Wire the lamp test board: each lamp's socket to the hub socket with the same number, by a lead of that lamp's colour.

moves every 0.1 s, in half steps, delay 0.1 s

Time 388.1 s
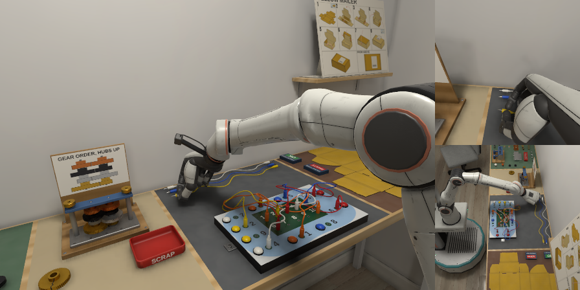C518 R470601432460592494482499598000t525552655i527576656m509564589r486560580l469560573e554519318

R560462432506502467500
R565466428504500466500
R566468424504500466500
R567468422504500466500
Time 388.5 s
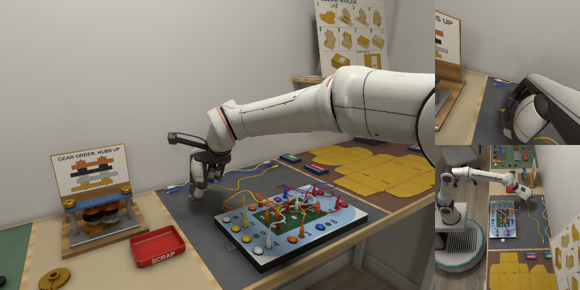C518 R484594418483598499483498599000t525552655i527576656m509564589r486560579l469560572e560513304

R566468424504500466500
R566468424505500464500
R566468424504500466500
R569470423504500466500
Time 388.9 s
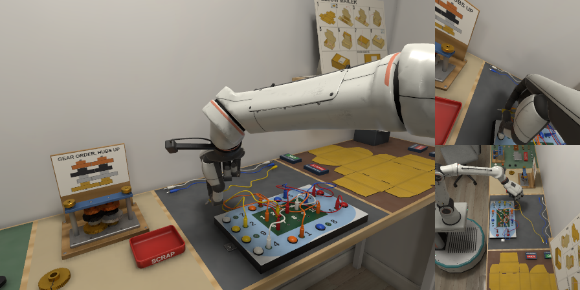C518 R499587402506600505483497599000t525552655i527576656m509564589r486560579l469560572e568510289

R569470423502500465500
R567470422502500465500
R566470424502500465500
R568470425502502465500
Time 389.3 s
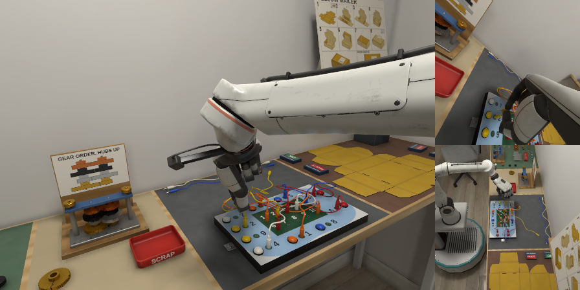C518 R514581385529595509482496598000t525552655i527576656m509564589r486560579l469560572e578510277

R565470426502502465500
R564472429502504465500
R549478449501514467500
R528486472501524471500
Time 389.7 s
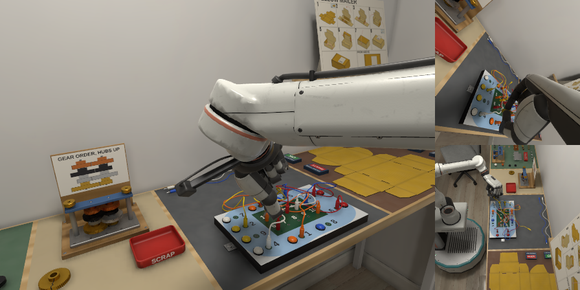C518 R529574370551585512484496599000t525552655i527576656m509564589r486560579l469560572e589512270

R501496503498532478500
R484502527497538485500
R475506539498540486500
R473508540497538487500
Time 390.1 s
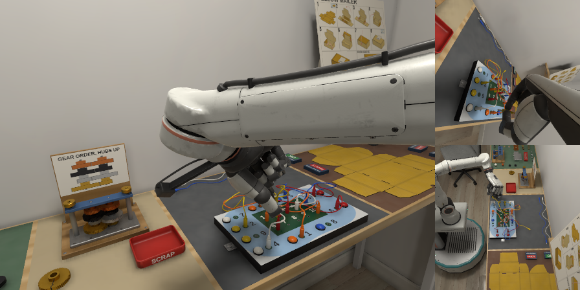C518 R529572371563578499507496600000t525552655i527576656m509564589r486560579l469560572e578510279

R474512538497538487500
R477520535498536486500
R484540527496530482500
R491554518493522478500
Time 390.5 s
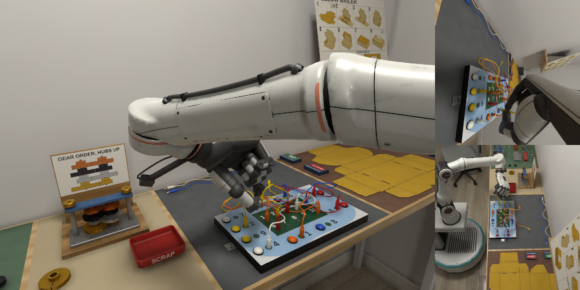C518 R524575378567572480533495594000t525552655i527576656m509564589r486560579l469560572e557512294

R498558508492516480500
R500550500495510484500
R501534498497504489500
R502522501497502494500i501495498r499501500
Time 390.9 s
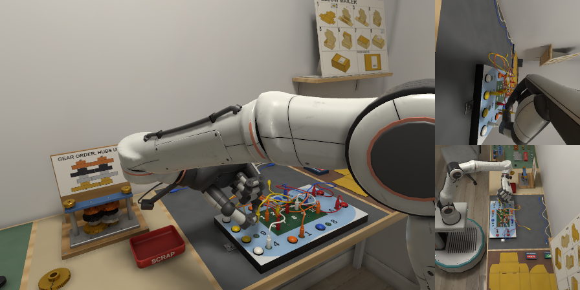C518 R523586379573561469543494590000t525552655i527576656m509564589r486560579l469560572e544518305

hold
R503500499t499504498i500497498
R502498496500500500500t500503499i500498499m500499502r500500501l501499501
Rm500499504r500499503l501499502
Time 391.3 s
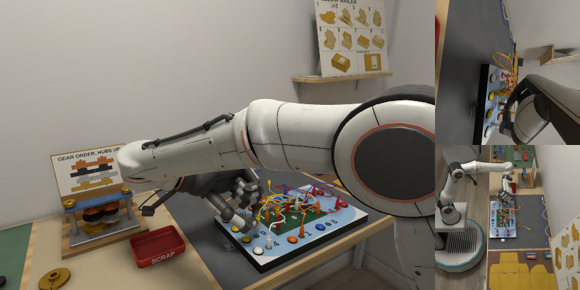C518 R523588379574559468543495590000t525553655i527577657m509564589r485561580l469560573e542519307

Rm500499504r500499503l501498503
Rm500499504r500499503
hold
hold
R502502501499500497500
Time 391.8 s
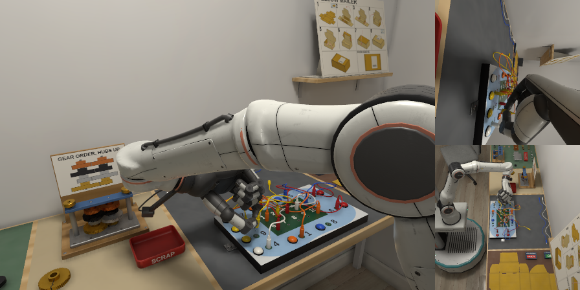C518 R523588379574559468543495590000t525553655i527577657m509562594r486559584l469557576e542519307

R502506501497500494500
R502508501497500494500
R503506499497502494500
R503506499
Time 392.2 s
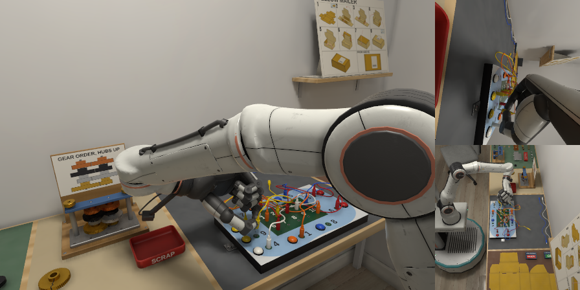C518 R523589379576556467543495590000t525553655i527577657m509562594r486559584l469557576e540520308

R503510499
R503510499
R503508499
R503504499
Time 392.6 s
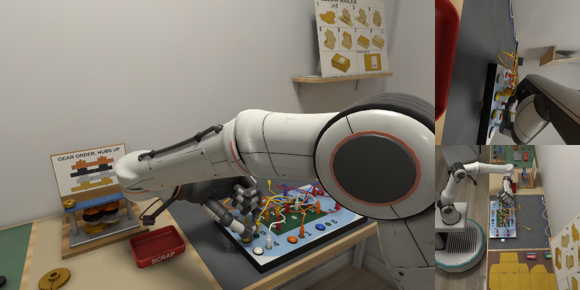C518 R523591379577554466544495590000t525553655i527577657m509562594r486559584l469557576e538521309

hold
hold
hold
hold
R499500497508498497500t500505498i501495498l501500501
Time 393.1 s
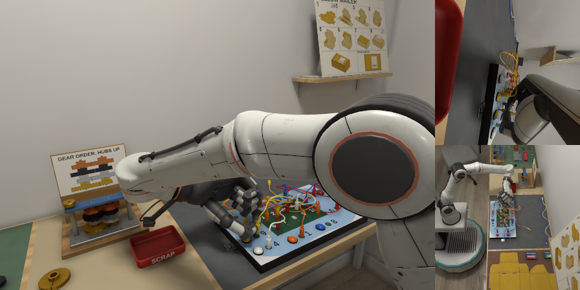C518 R523592379577554466544495590000t525553655i527577657m509562594r486559584l469557576e538521310

R497500496515498497500t500507496i501493496m500501498r500501499l501501499
R499504497t501508496i501492496m500501497r500501497l500501498
R503508499t501510496i501490495m500501497l500501497
R503508499t501512495i502489494m500501497r500501497l500501498
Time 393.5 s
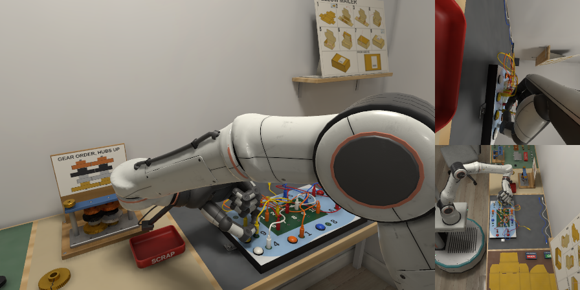C518 R522592379578555470543488590000t524553655i526577657m509563593r486560583l469558575e538521309

R503508499t502513494i503487493
Rt502515493i503485492
Rt503516492i503484490m500500499r499501499l501500499
Rt503516492
